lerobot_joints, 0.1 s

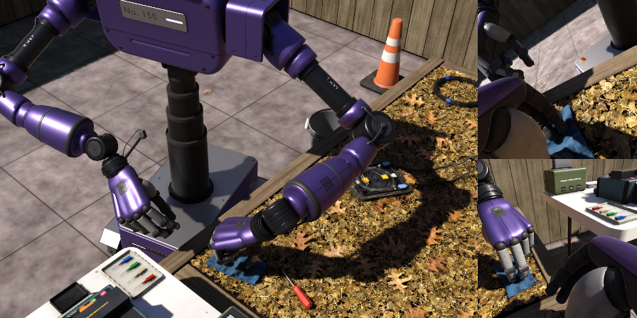R joints 70 16 -98 105 -146 36 -92, 525 248 654, -34 52 -79, 84 55 0, 26, tips 26 56 218, 42 108 219, 11 108 219, -17 70 116, -37 68 105. L joints 7 59 -14 105 93 -75 -76, 518 497 576, 0 -1 -100, 0 100 -1, 40, tips 27 -51 216, 41 -118 219, 11 -118 218, -17 -71 104, -37 -71 94. Torso joints 344. Camera 1665 1085 2066, -69 -35 -63, -45 89 0
{"right_j1.pos": 70.3, "right_j2.pos": 16.5, "right_j3.pos": -98.4, "right_j4.pos": 104.8, "right_j5.pos": -145.8, "right_j6.pos": 35.8, "right_j7.pos": -92.4, "right_grip.pos": 16, "right_thumb_x.pos": 25.9, "right_thumb_y.pos": 55.9, "right_thumb_z.pos": 217.6, "right_index_x.pos": 41.8, "right_index_y.pos": 108.1, "right_index_z.pos": 219.5, "right_middle_x.pos": 11.2, "right_middle_y.pos": 108.2, "right_middle_z.pos": 219.1, "right_ring_x.pos": -17.2, "right_ring_y.pos": 70.0, "right_ring_z.pos": 115.8, "right_little_x.pos": -37.1, "right_little_y.pos": 68.5, "right_little_z.pos": 104.8, "left_j1.pos": 7.5, "left_j2.pos": 59.4, "left_j3.pos": -13.7, "left_j4.pos": 105.3, "left_j5.pos": 93.3, "left_j6.pos": -75.4, "left_j7.pos": -75.6, "left_grip.pos": 24, "left_thumb_x.pos": 26.9, "left_thumb_y.pos": -51.4, "left_thumb_z.pos": 216.1, "left_index_x.pos": 41.3, "left_index_y.pos": -118.4, "left_index_z.pos": 218.7, "left_middle_x.pos": 11.0, "left_middle_y.pos": -117.5, "left_middle_z.pos": 218.3, "left_ring_x.pos": -17.2, "left_ring_y.pos": -71.0, "left_ring_z.pos": 104.2, "left_little_x.pos": -37.1, "left_little_y.pos": -70.7, "left_little_z.pos": 94.2, "t1.pos": 344.3}

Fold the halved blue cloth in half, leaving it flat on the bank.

{"right_j1.pos": 70.3, "right_j2.pos": 16.4, "right_j3.pos": -98.4, "right_j4.pos": 104.8, "right_j5.pos": -145.7, "right_j6.pos": 35.8, "right_j7.pos": -92.4, "right_grip.pos": 15, "right_thumb_x.pos": 25.8, "right_thumb_y.pos": 55.5, "right_thumb_z.pos": 217.7, "right_index_x.pos": 41.9, "right_index_y.pos": 108.0, "right_index_z.pos": 219.5, "right_middle_x.pos": 11.2, "right_middle_y.pos": 108.4, "right_middle_z.pos": 219.3, "right_ring_x.pos": -17.4, "right_ring_y.pos": 70.6, "right_ring_z.pos": 115.1, "right_little_x.pos": -36.6, "right_little_y.pos": 68.5, "right_little_z.pos": 104.8, "left_j1.pos": 7.4, "left_j2.pos": 59.6, "left_j3.pos": -13.7, "left_j4.pos": 105.6, "left_j5.pos": 92.9, "left_j6.pos": -75.3, "left_j7.pos": -75.4, "left_grip.pos": 26, "left_thumb_x.pos": 26.9, "left_thumb_y.pos": -47.4, "left_thumb_z.pos": 217.1, "left_index_x.pos": 41.3, "left_index_y.pos": -116.9, "left_index_z.pos": 218.6, "left_middle_x.pos": 11.0, "left_middle_y.pos": -117.7, "left_middle_z.pos": 218.3, "left_ring_x.pos": -17.2, "left_ring_y.pos": -73.0, "left_ring_z.pos": 103.2, "left_little_x.pos": -37.1, "left_little_y.pos": -71.7, "left_little_z.pos": 94.2, "t1.pos": 344.1}
